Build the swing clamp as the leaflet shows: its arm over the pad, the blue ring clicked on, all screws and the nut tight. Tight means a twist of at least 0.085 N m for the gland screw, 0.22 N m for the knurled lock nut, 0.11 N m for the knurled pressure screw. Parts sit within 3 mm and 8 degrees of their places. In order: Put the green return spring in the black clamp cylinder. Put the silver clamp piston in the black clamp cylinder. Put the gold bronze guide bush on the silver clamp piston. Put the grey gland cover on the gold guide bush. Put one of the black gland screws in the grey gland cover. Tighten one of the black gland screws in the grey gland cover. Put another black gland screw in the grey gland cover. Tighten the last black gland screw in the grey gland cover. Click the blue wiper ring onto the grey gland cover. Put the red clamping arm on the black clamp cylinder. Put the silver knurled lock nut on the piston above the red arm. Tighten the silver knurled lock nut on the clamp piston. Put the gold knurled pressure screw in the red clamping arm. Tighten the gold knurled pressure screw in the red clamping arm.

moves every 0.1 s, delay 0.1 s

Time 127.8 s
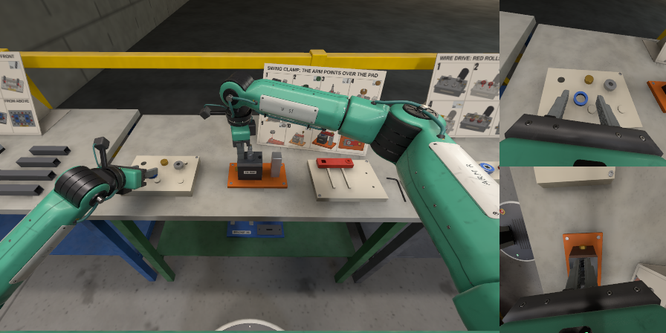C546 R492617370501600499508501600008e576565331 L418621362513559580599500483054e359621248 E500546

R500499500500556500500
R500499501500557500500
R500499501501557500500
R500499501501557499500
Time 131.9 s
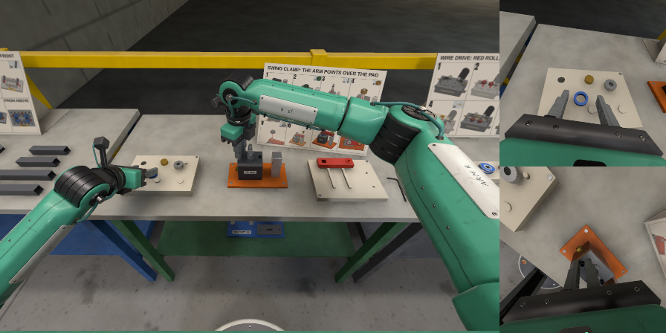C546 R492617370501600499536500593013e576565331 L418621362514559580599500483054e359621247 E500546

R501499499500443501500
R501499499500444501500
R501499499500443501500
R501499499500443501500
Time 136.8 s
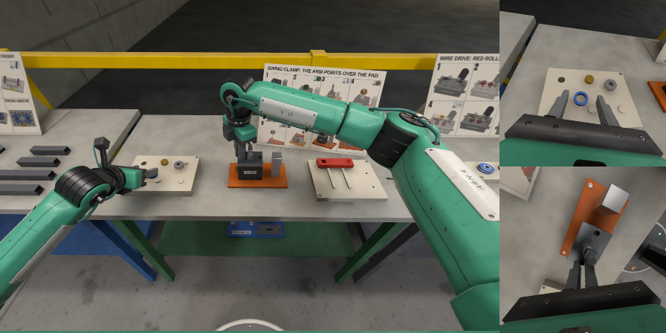C546 R492617370500600499546499411009e576569331 L418621362514559580599500483054e360621248 E500546

R502499501500544499500
R502499501500522499500
hold
hold
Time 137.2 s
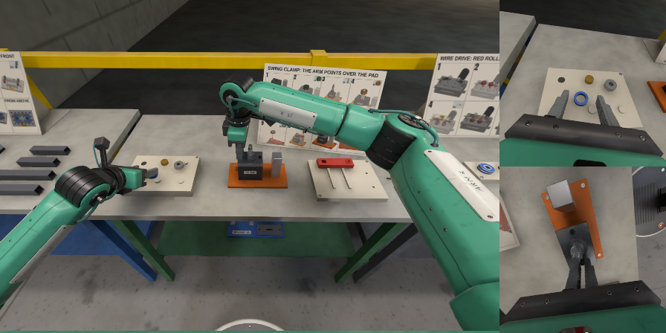C546 R492617370501600499487499401009e576570331 L418621362514559580599500483054e360621248 E500546

hold
hold
R502499500500500500514
R502499500500500500505
hold
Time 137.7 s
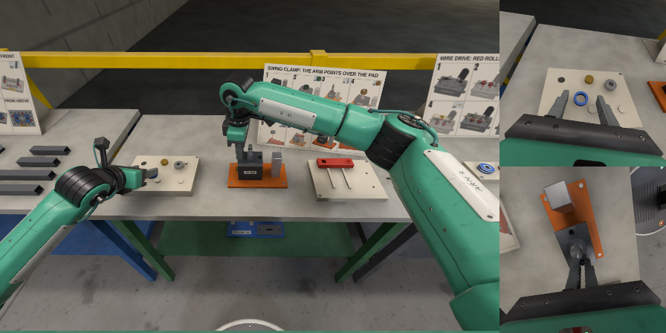C546 R492617370501600499486499401016e576570331 L418621362514559579599500483054e360621247 E500546

hold
R501499499500488500500
R501499499501467500500
R501499499501452501500
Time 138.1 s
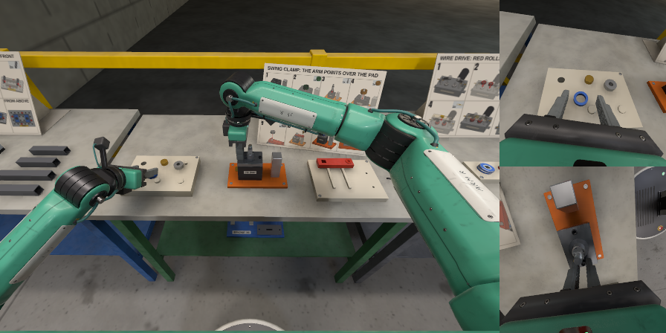C546 R492617370501600499508499400014e576569331 L418621362514559580599500483054e360621247 E500546

R501498499500447501500
R501498499500447501500
R501499499500447500500
R501500499500447500500
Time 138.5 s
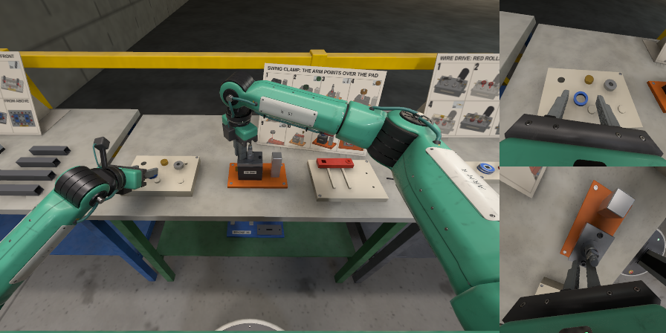C546 R492617370501600499568499427014e576568331 L418621362514559580599500483054e359621247 E500546

R501499499500447501500
R501499499500447501500
R501499499500447501500
R500499499500446501500
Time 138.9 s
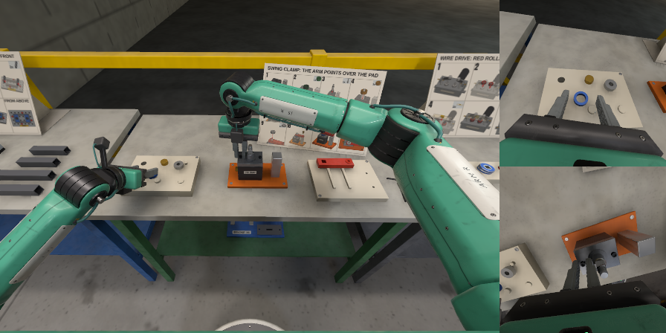C546 R492617370501600499600499495014e576567331 L418621362513559580599500483054e359621247 E500546

R501498499501447501500
R501499499501447501500
R501499499500447501500
R501499499500447501500
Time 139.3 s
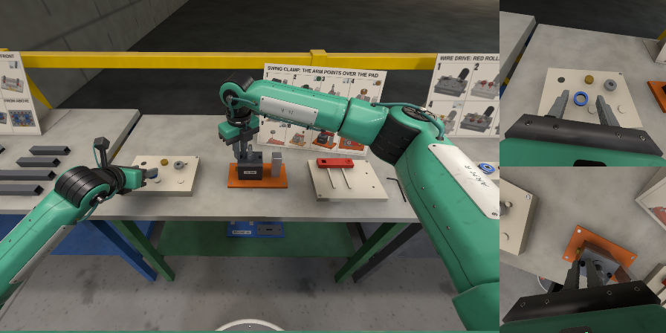C546 R492617370501600499568500573014e576565331 L418621362514559580599500483054e359621247 E500546

R501499499500447501500
R501499498500447500500
R501499499500447500500
R501499499500447501500
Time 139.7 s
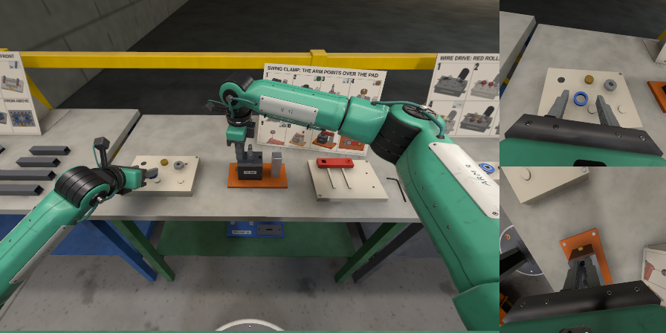C546 R492617370501600499498501600014e576564331 L418621362514559580599500483054e359621247 E500546

R501499499500447501500
R501499499500447501500
R501499499500446501500
R501500499500447501500
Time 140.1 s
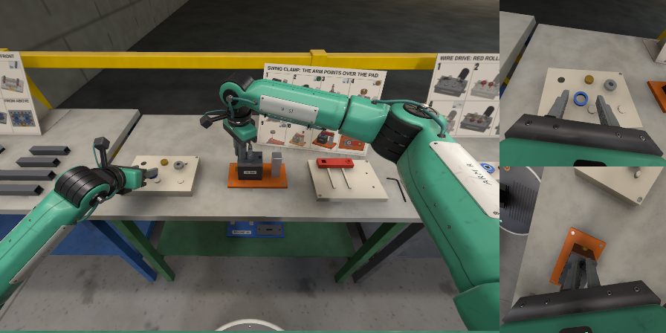C546 R492617370501600499436501577014e576564331 L418621362514559580599500483054e359621247 E500546

R501500499500447500500
R501500499500458500500
R501500499500479500500
hold
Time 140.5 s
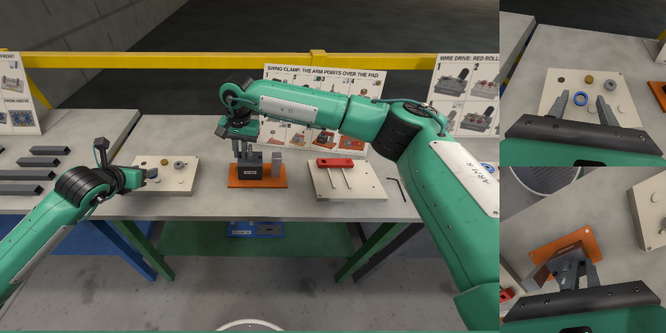C546 R492618370501600499402501520014e576563331 L418621362514559580599500483054e360621247 E500546

hold
R501500500500501501487
hold
R500500499
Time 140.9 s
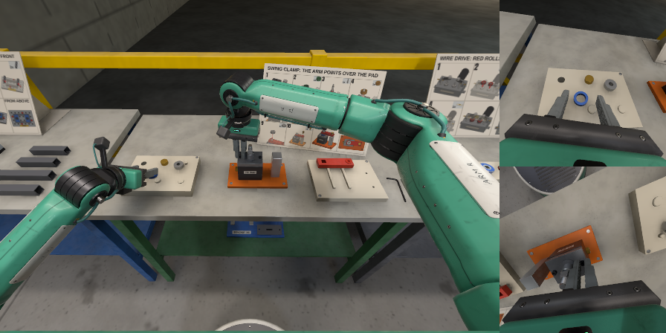C546 R492618370501600499402501520008e576563331 L418621362514559580599500483054e359621248 E500546

hold
R500500499501503500500
R500500499501521500500
R500500499500541500500
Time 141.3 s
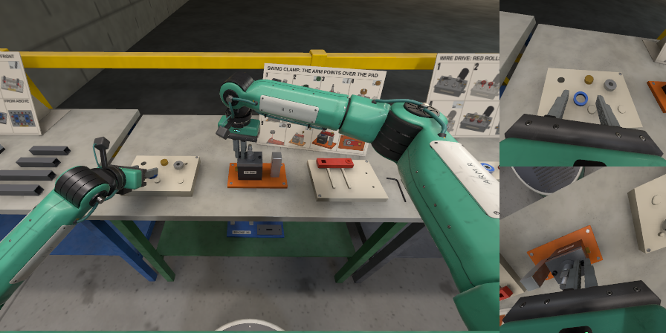C546 R492618370501600499405501532008e576563331 L418621362514559580599500483054e359621247 E500546

R500500499500551500500
R500500499500553499500
R500500499500554499500
R500500500500554500500
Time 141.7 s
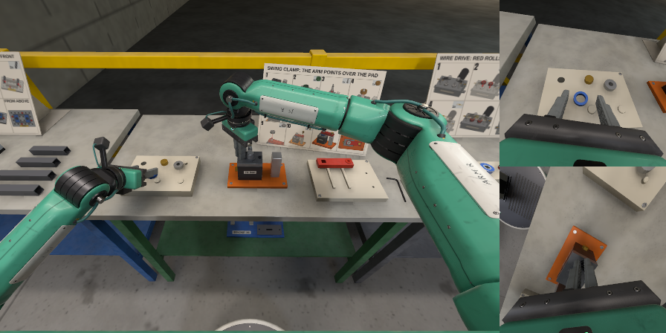C546 R492618370502600499443502582008e576564331 L418621362514559580599500483054e359621247 E500546

R500500500500555500500
R500500500500554500500
R500500500501554500500
R500500500501553500500
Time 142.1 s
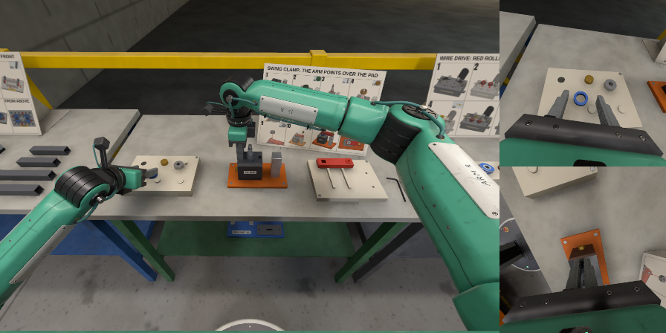C546 R492618370501600499528501596008e576565331 L418621362513559580599500483054e359621248 E500546

R500500500501553500500
R500500500500554500500
R500500500500554500500
R500500500500555499500
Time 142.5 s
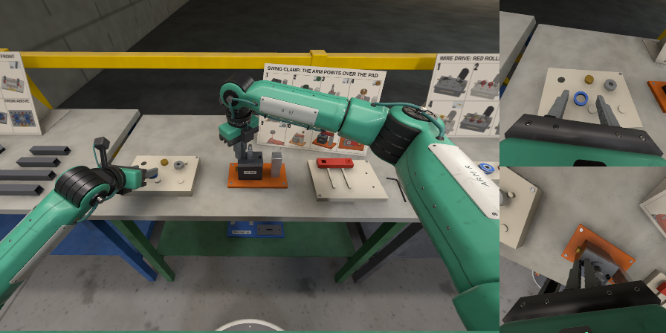C546 R492618370501600499586500551008e576566331 L418621362514559580599500483054e359621248 E500546

R500500500500555499500
R500500500500555500500e497509500
R500500500501554500500
R501500500501554500500
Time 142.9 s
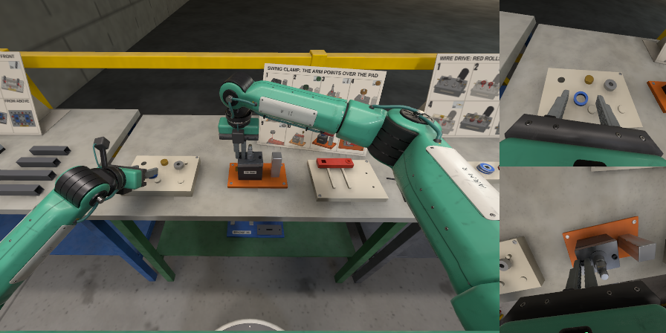C546 R492618370501600499599499485008e576567331 L418621362514559580599500483054e359621248 E500546

R501500500500554500500
R501500500500555500500
R501500500500555500500
R501500500500555500500
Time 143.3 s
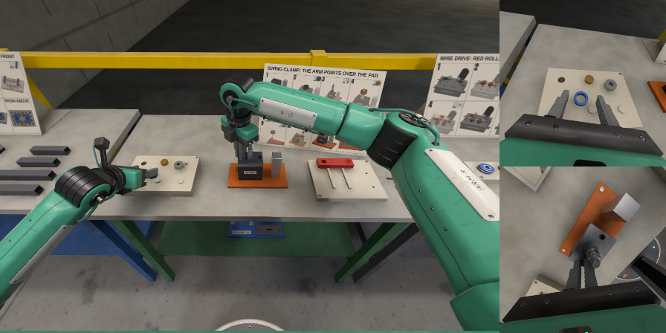C546 R492618370501600499561499421008e576569331 L418621362514559580599500483054e360621248 E500546

R501500500500554499500
R501500500500551499500
R501500500500533500500
R501500500500514500500
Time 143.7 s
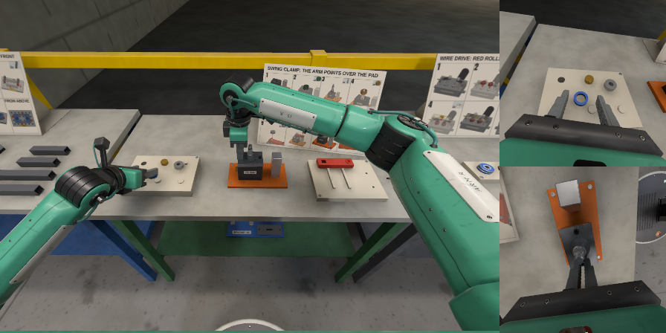C546 R492618370501600499493499400008e576570331 L418621362514559580599500483054e360621248 E500546

hold
hold
hold
R501500500501500500514
R501500500501500500505
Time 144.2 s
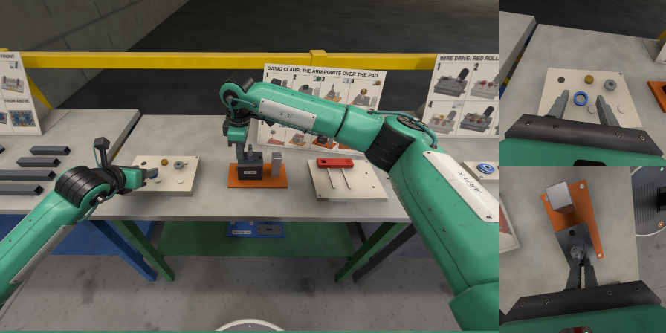C546 R492618370501600499488499401008e575571331 L418621362514559580599500483054e360621248 E500546

hold
hold
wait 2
R501498499
R501497498500497500500
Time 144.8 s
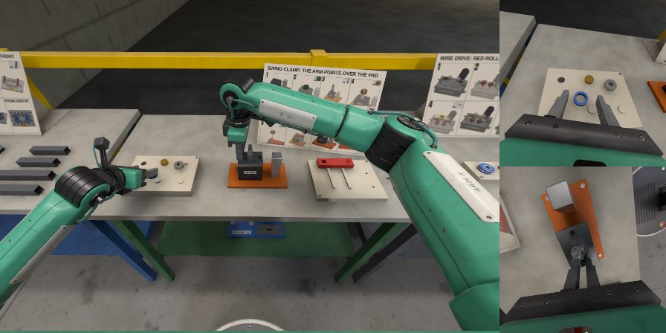C546 R492618370501600499488500401013e576571331 L418621362514559580599500483054e360621247 E500546

R501497498500478500500
R501498498500458501500
R501499499500448501500
R501499499500447501500
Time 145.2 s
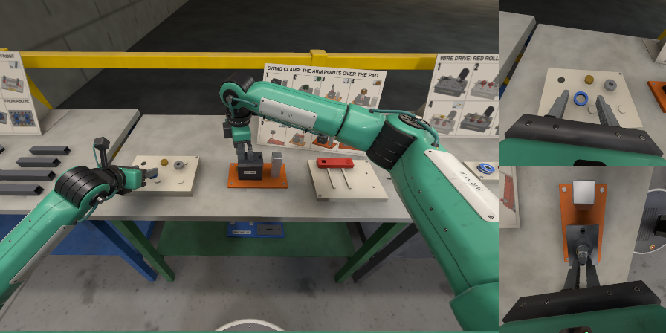C546 R492617370501600499537499407013e576569331 L418621362514559580599500483054e360621247 E500546

R500499499500446500500
R501499499500446500500
R501500499500446501500
R501501499500450501500
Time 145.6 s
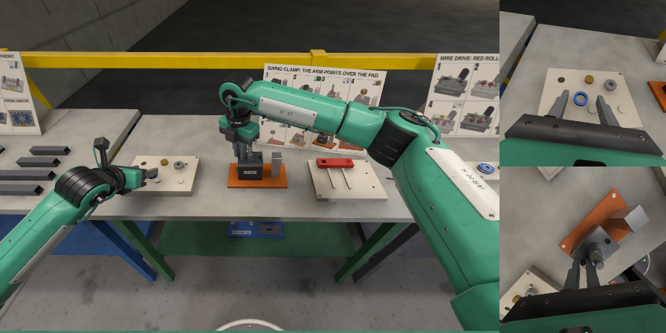C546 R492617370501600499592498460013e576568331 L418621362514559580599500483054e360621247 E500546

R501501499500468501500
R501500499500488500500
hold
hold
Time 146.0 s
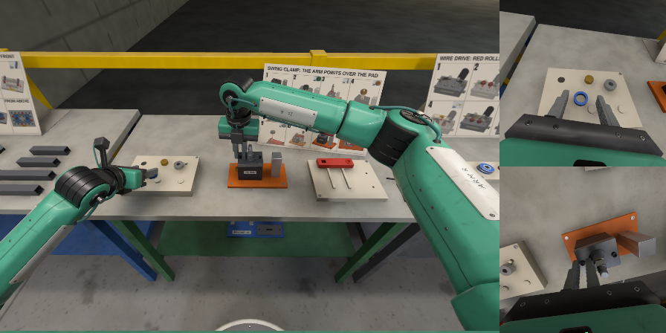C546 R492618370501600499599498488013e576567331 L418621362514559580599500483054e359621247 E500546

R501500500501500501487
hold
hold
hold
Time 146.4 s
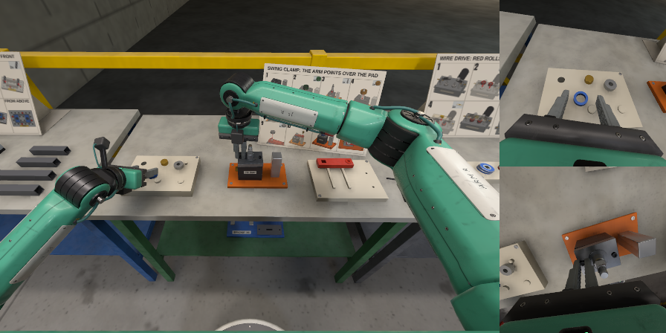C546 R492618370501600499599499488009e576568331 L418621362514559580599500483054e359621247 E500546

R501500499500504500500
R501500499500522500500
R501500499500542500500
R501500499500552499500
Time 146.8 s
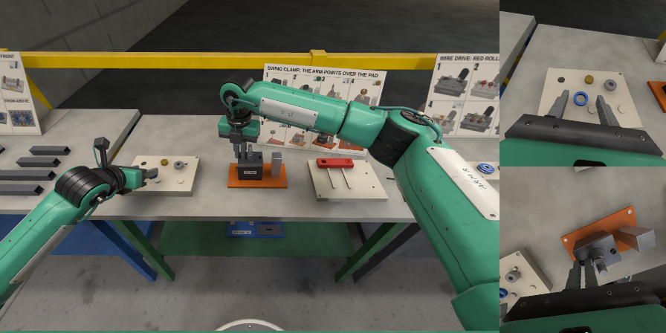C546 R492618370501600500592499460009e576568331 L418621362514559580599500483054e360621247 E500546

R501500499500555499500
R500500499500556500500
R501500499500555500500
R501500499500554500500
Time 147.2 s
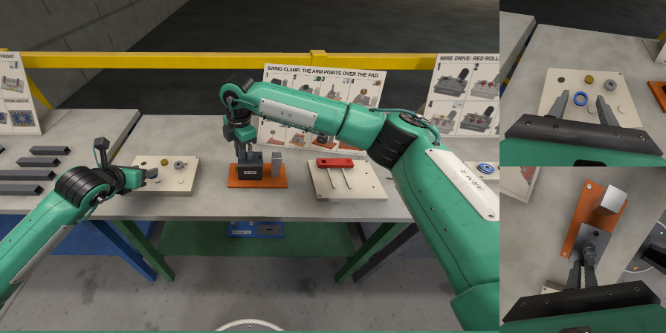C546 R492618370501600500545499411008e576569331 L418621362514559580599500483054e359621247 E500546

R501500499499551499500
R501500499499533500500
R501500499500514500500
hold
